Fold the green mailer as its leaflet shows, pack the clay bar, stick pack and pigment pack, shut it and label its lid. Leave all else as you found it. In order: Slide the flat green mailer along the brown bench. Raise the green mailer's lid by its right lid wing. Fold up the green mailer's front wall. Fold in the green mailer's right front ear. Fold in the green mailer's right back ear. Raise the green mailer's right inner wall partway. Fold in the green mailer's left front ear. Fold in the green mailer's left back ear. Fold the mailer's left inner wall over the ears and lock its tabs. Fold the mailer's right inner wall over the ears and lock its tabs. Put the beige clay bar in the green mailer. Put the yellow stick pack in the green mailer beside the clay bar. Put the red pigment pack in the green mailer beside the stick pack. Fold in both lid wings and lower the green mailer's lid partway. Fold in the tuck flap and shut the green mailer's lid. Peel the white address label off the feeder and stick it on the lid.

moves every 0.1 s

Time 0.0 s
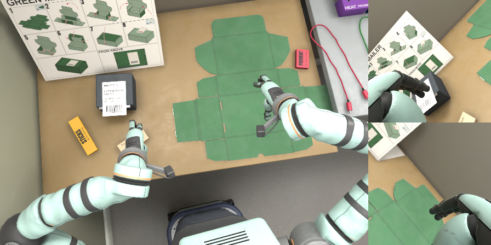C579 R553695304500600500478500598081t513490603i518589604m503590605e628669259 L471695274500600500522500402081t513510603i518411604m503410605e412671219

R500498499 L500498499
R500496498 L500496498
R500491497501500500500e499494500 L501491497e501490496
R501484497e499487497 L501485497501500500500e502480492
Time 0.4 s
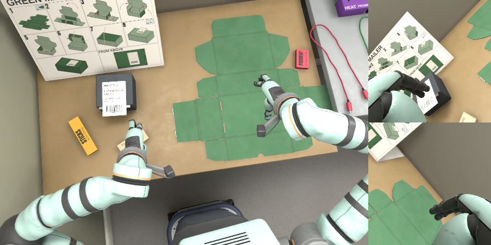C579 R553692304500600501478499598081t513490603i518589604m503590605e628668259 L472693274500600500522500402081t513510603i518411604m503410605e412669218

R501478496e498480495 L501478496e503475490
R500476497e497479496 L500476496e503476492
R500473499e497476496 L500473499e504473492
R500475499e497475495 L500475500e504473492
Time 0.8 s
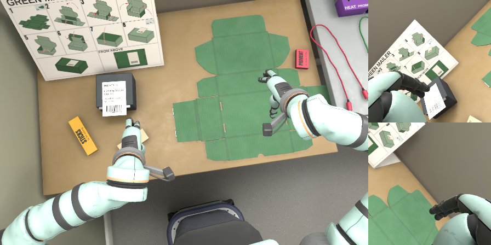C579 R553681303500600501478499598081t513490603i518589604m503590605e627657256 L472681273500600501522501402081t513510603i518411604m503410605e413656213

R500479499501500500500e498477495 L500478499501500500500e503477493
R500479499e498478495 L500480499e503478494
R500479499e497478496 L500479499e504478495
R500479499e497478496 L500478499e504478495
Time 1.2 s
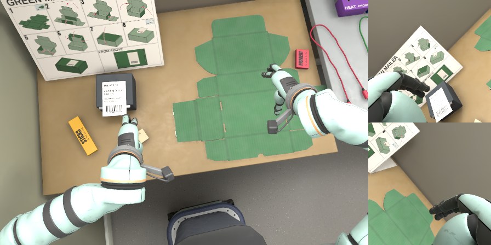C579 R553672303500600501478499598081t513490603i518589604m503590605e627647253 L472672273500600501522501402081t513510603i518411604m503410605e415645209

R500480500e497479496 L500480499e504479496
R500480500e497480497 L500480499e504480496
R500481499e497480497 L500481500e503481497
R500481499e497479496 L500481499500500500500e503480497
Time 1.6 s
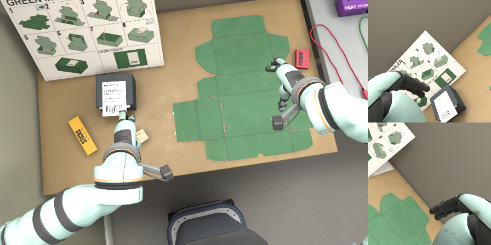C579 R553664303500600501478499598081t513490603i518589604m503590605e626637251 L472664273500600501522501402081t513510603i518411604m503410605e416636207

R500480499500500500500e497478496 L500480499e504479496
R500480499e497480497 L500480499e504480497
R500480500e497480497 L500480500e504480497
R500481500500500500500e497480497 L500481500500500500500e503481497
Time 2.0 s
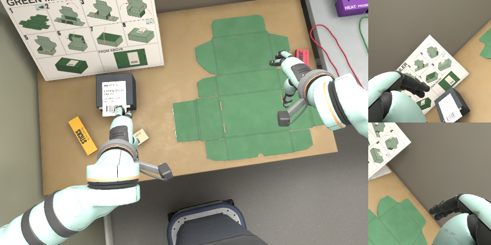C579 R553655303500600501478499598081t513490603i518589604m503590605e625627248 L472655273500600501522501402081t513510603i518411604m503410605e418626205

R500481500e497481498 L500481499e503481498
R500480500500500500500e497479497 L499480500e503479497
R500481500e497479497 L500481500500500500500e503479498
R500486499e497481498 L500486499e503482499
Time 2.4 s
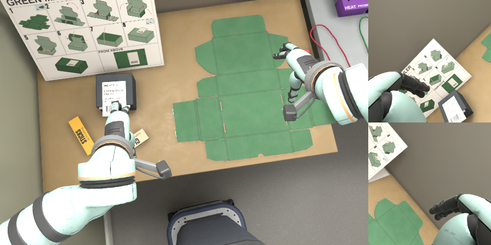C579 R553647304500600501478499598081t513490603i518589604m503590605e624618247 L472648273500600501522501402081t513510603i518411604m503410605e419616203

R500491500500500500500e498488499 L499492500e502489499
R500497500e498496501
hold
L500497500500500500500
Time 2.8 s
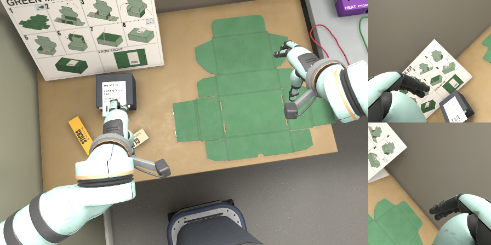C579 R553647304500600500478500598081t513490603i518589604m503590605e624614246 L471647274500600501522501402081t513510603i518411604m503410605e419613202

R500497498500500500500
L501497497
R500497498 L501497497500500500500 B500499500
B501491497
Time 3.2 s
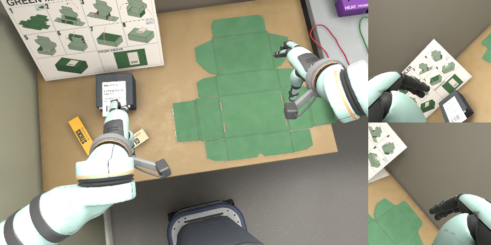C579 R553647304500600500478500598081t513490603i518589604m503590605e624614246 L472647274500600500522500402081t513510603i518411604m503410605e420613203

B501476493
B502462488
B503453485
B503449485
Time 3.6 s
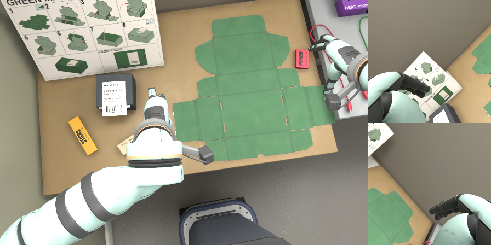C579 R576647308500600500482500598081t513490603i518589604m503590605e642615247 L494647281500600500518500402081t513510603i518411604m503410605e436613211

B503453486
B502464489
B501479493
hold
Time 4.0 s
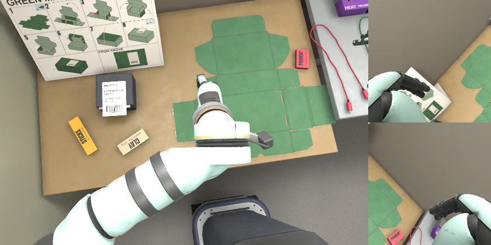C579 R595647311499600500485500599081t513490603i518589604m503590605e659614249 L512646286499600500515500401081t513510603i518411604m503410605e452613218

hold
hold
hold
hold
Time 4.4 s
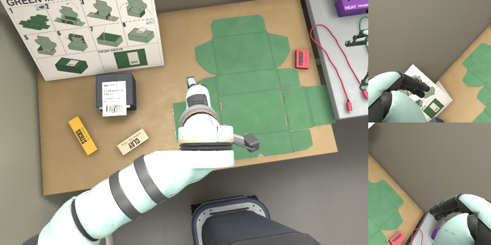C579 R591647310501600500485500599081t513490603i518589604m503590605e659614248 L508647285500600500515500401081t513510603i518411604m503410605e453613218

hold
hold
hold
hold
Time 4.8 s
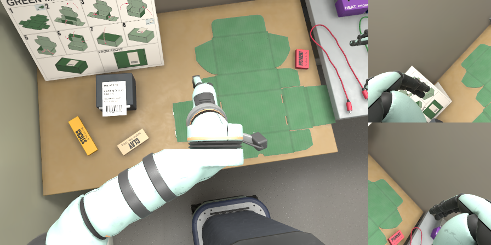C579 R593647310500600500485500599081t513490603i518589604m503590605e660614248 L510647286499600500515500401081t513510603i518411604m503410605e453613218

hold
hold
R499500498499500502500
R494501496497500506500
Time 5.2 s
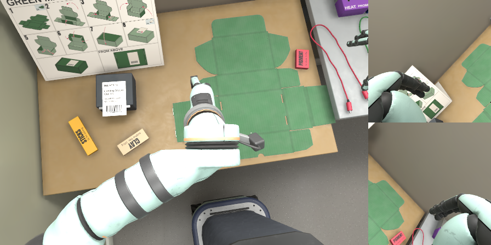C579 R592647310498600499485501599081t513490603i518589604m503590605e660615248 L509647286500600500515500401081t513510603i518411604m503410605e453613218

R487503494495501510500
R480504491493502514500
R474502489490502519500e499509505
R470501486487503523500e500509504
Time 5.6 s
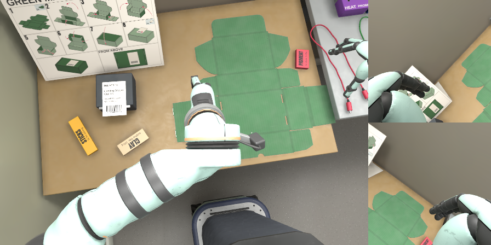C579 R581649306474595486486511598081t513490603i518589604m503590605e659618250 L509647286500600500515500401081t513510603i518411604m503410605e453613218

R467498484484504527500e501516506
R465493482480506532500e501519507
R464486481475508535500e502521506
R466478482470509538500e501524507
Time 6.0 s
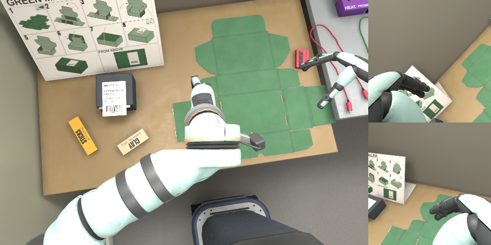C579 R564644297431563464485537592081t513490603i518589604m503590605e660625253 L510647286500600500515500401081t513510603i518411604m503410605e453613218

R470469486465511541500e502527506
R477460492460512544500e503530505
R488454499453513545500e503531504
R503450510447513547500e504534502
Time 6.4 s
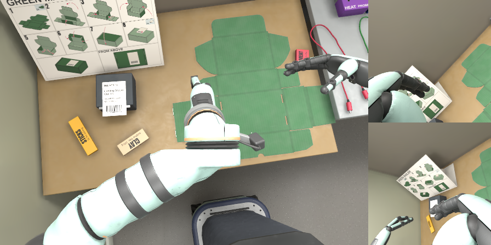C579 R555623296408481466463572559081t513490603i518589604m503590605e661637255 L509647286500600500515500401081t513510603i518411604m503410605e453613218

R518451522442512548500e505537500
R534458535437510549500e506539497
R550470546433508551500e506540495
R561484554432506552500e505539493
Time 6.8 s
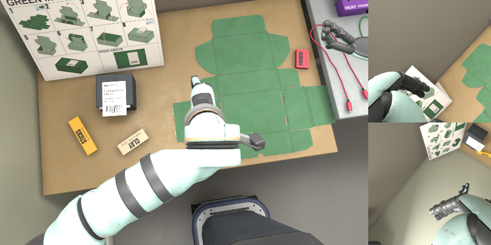C579 R574606316449421534415553498081t513490603i518589604m503590605e664652253 L510647286500600500515500401081t513510603i518411604m503410605e453613218

R551492556441506548500e496529499
R530498553452508540500e484514509
R513509550455508532500e479505513
R501522544453505526500e477501514
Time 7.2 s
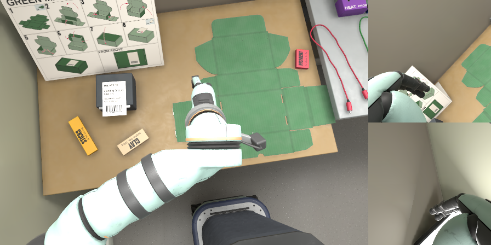C579 R587609341495454589401492490081t513490603i518589604m503590605e660659255 L510647286500600500515500401081t513510603i518411604m503410605e453613218

R492533534452503522500e476500514
R482543522451500517500e475499513
R482549510450498513500e478500510
R499555500450498511500e486507505
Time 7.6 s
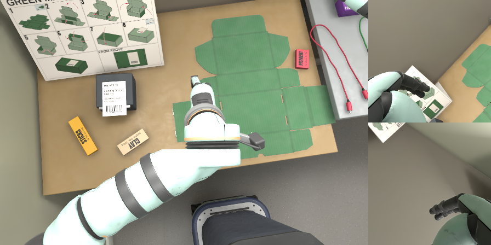C579 R582632351497527596406466507081t513490603i518589604m503590605e650659260 L509647286500600500515500401081t513510603i518411604m503410605e453613218

R515559490452499509500e494516499
R520557480455497507500e497519497
R518551471458493505500e497519496
R516543464462489504500e497518496
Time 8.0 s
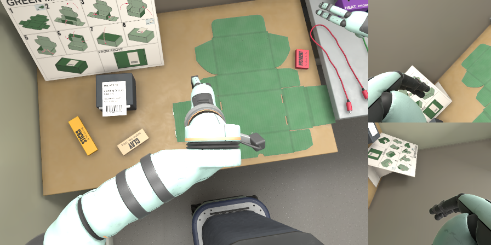C579 R589659340486580558408468523081t513490603i518589604m503590605e649667259 L510647286500600500515500401081t513510603i518411604m503410605e453613218

R514534461468487504500e498517496
R514527462473486504500e498516496
R516521464478485504500e497514496
R517516466483484503500e497513496
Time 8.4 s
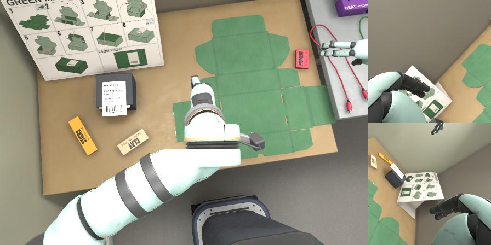C579 R596671322472594520406469514081t513490603i518589604m503590605e649675256 L509647286500600500515500401081t513510603i518411604m503410605e453613218

R517513470487485503500e498511496
R516511475490487503500e498510496
R515508479493488503500e498508497
R514507483496490503500e498507497
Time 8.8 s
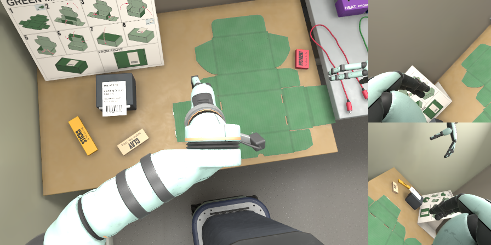C579 R603676312465594502406465500081t513490603i518589604m503590605e649681253 L510647286500600500515500401081t513510603i518411604m503410605e453613218

R512506487498492502500e498506498
R509504490498494501500e499503499
R506503493499496501500e499502500
R503500495500498501500e499501500
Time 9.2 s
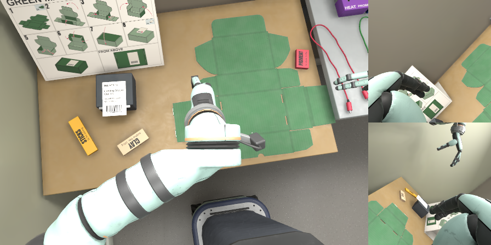C579 R607678308463593497408463493081t513490603i518589604m503590605e649683252 L510647286500600500515500401081t513510603i518411604m503410605e453613218

R501499497
hold
hold
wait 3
R500497498
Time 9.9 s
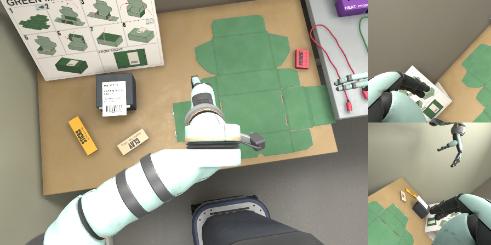C579 R607678308463593497408462493081t513490603i518589604m503590605e649683252 L510647286500600500515500401081t513510603i518411604m503410605e453613218

hold
R500498498
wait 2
L500499499
L504503503500502501500
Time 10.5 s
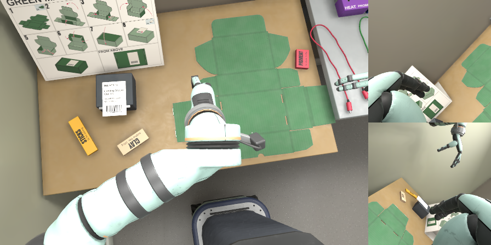C579 R607678307463593497408462493081t513490603i518589604m503590605e650683252 L510647286499600500515500401081t513510603i518411604m503410605e453613218

L512511510501507503500e508514517
L523521518502512505500e513527528
L533531525503516506500e519540536
L541540527504519505500e524555538
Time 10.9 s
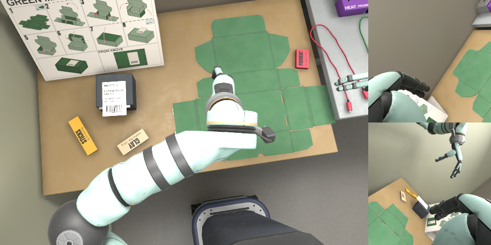C579 R607678308463593497408463493081t513490603i518589604m503590605e649683252 L521658296492600504495503400081t513510603i518411604m503410605e459623229

L547550526505520503500e530570536
L549557522505519501500e535584528
R499497498500499500500 L547561517504515498500e540593516
L540564511502510496500e543596501
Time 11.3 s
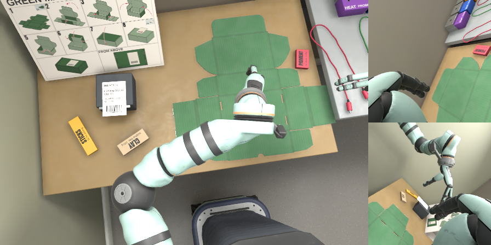C579 R607678308463593497408463492081t513490603i518589604m503590605e649683252 L542684306494599510470508405081t513510603i518411604m503410605e474658242

L531566504500506495500e545592487
L522566498498502496500e545581476
L515562493496499497500e543566470
L509554489495498498500e538551469
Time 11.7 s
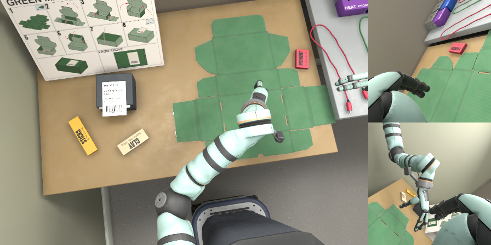C579 R607678307463593497408462492081t513490603i518589604m503590605e650683252 L552712305500600504468504405081t513510603i518411604m503410605e493693233

L505542488495498499500e529535474
L502527491497498500500e519520483
R499499499 L500512495499499500500e509508492
hold
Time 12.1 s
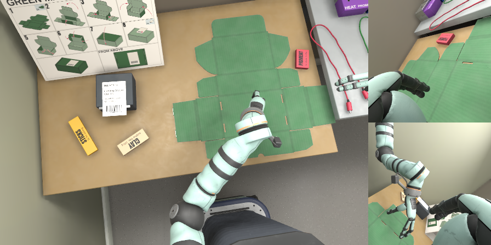C579 R607678307463593497408462492081t513490603i518589604m503590605e649683252 L553723302500600500470500405081t513510603i518411604m503410605e502703225

hold
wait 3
L499497498
hold
L499497498
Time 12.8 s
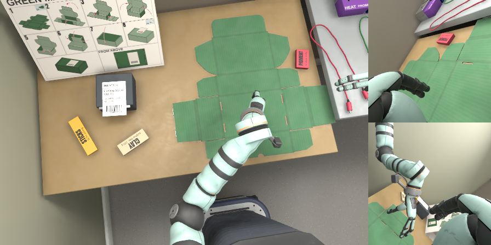C579 R607678307463593497408462492081t513490603i518589604m503590605e649683252 L553722302500600500470500405081t513510603i518411604m503410605e502703225

hold
hold
R503521498 L500513499e491498502
R506543497 L500528499e483496503
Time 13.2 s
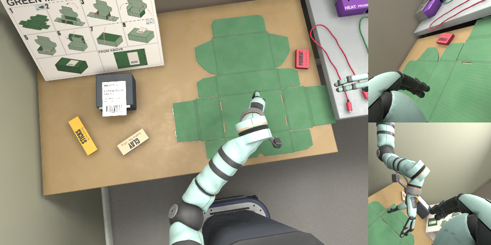C579 R608682307463593497408463492081t513490603i518589604m503590605e649685251 L553725302500600500470500405081t513510603i518411604m503410605e500703225

R507550497 L498533499500499500500e482495504
R508550497 L498530499e485494505
R508550496 L498518499e492496504
R507546496
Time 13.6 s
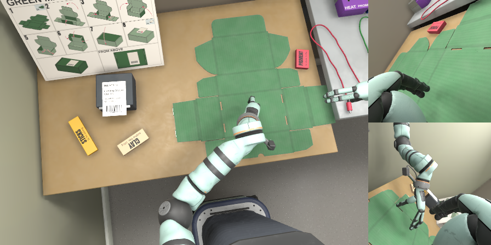C579 R611705307462592497408462492081t513490603i518589604m503590605e646696244 L553737302500600500471500404081t513510603i518411604m503410605e494701226

R504527497
R501507498
hold
hold
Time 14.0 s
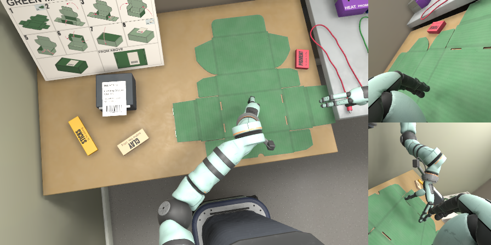C579 R613713306462593497408462492081t513490603i518589604m503590605e645699243 L553737302500600500471500404081t513510603i518411604m503410605e494701226

hold
hold
hold
R499497499
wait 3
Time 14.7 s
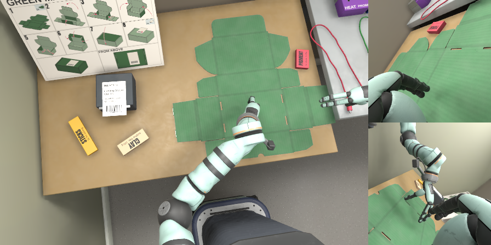C579 R613713306463593497408462492081t513490603i518589604m503590605e645699243 L553737302500600500470500404081t513510603i518411604m503410605e494701226

R493507504499505508500t500505501i500495501m500494500 L499511498
R488515508498510515500t500511501i500489501m500489500 L500522498
R488514508494511512500t500511501i500488501m500488500 L500519499
R491508507488511507500t500513500i500488500m500488500 L499511497
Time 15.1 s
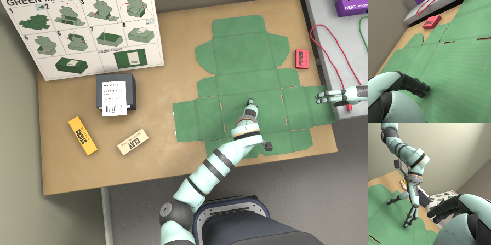C579 R609718309449586497414449505068t513499605i518579606m503580605e639702242 L553744302500600500470500404081t513510603i518411604m503411605e495703225

R493504505484511503500t500511500i500489500m500488500e491500503 L496505488
R494502504482511501500t500512500i500489500m500488500e494500502 L493504480
R494501503481511501500t500512500i500489500m500488500e497499501 L492503476m500505502
R495501503481511501500i500496500m500498500 L492503474m500507502
